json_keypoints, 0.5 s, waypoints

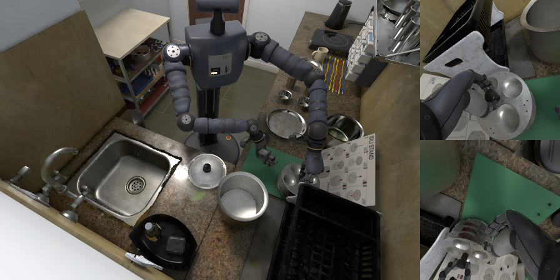R 595 151 116, 80 56 -20, -17 -12 -98, 18, tips 15 30 124, 21 64 126, 4 63 125, -13 64 122, -28 66 109. L 705 237 154, -1 0 -100, -96 27 1, 24, tips 16 -30 124, 24 -69 125, 5 -70 125, -10 -40 62, -21 -39 56. Base. Camera 1012 -303 1028, -56 16 -81, 26 96 1
{"right": {"points": [499.0, 83.6, 140.2, 598.6, 152.9, 134.2, 592.2, 148.5, 97.0], "thumb": [14.8, 30.5, 124.3], "index": [20.7, 63.7, 125.7], "middle": [3.8, 63.1, 124.9], "ring": [-12.8, 63.6, 121.5], "little": [-27.8, 66.1, 108.8]}, "left": {"points": [706.1, 236.3, 274.1, 683.9, 242.5, 154.3, 726.5, 230.5, 153.9], "thumb": [16.1, -30.4, 123.9], "index": [23.5, -69.3, 124.9], "middle": [5.4, -69.9, 124.6], "ring": [-9.5, -40.5, 62.3], "little": [-21.0, -39.3, 56.2]}, "base": [0.0, 0.0, 0.000]}

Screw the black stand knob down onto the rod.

{"right": {"points": [499.3, 82.9, 140.5, 598.9, 152.3, 134.6, 592.4, 147.9, 97.4], "thumb": [15.2, 30.3, 124.8], "index": [20.6, 63.6, 125.7], "middle": [3.8, 63.0, 124.9], "ring": [-12.8, 64.0, 121.4], "little": [-27.8, 66.2, 108.8]}, "left": {"points": [706.2, 236.8, 275.1, 697.8, 249.5, 155.1, 714.0, 224.6, 155.0], "thumb": [18.0, -60.8, 111.0], "index": [21.6, -54.1, 121.1], "middle": [5.4, -52.7, 118.8], "ring": [-10.4, -41.5, 56.8], "little": [-20.6, -40.1, 52.1]}, "base": [-0.1, 0.0, 0.000]}
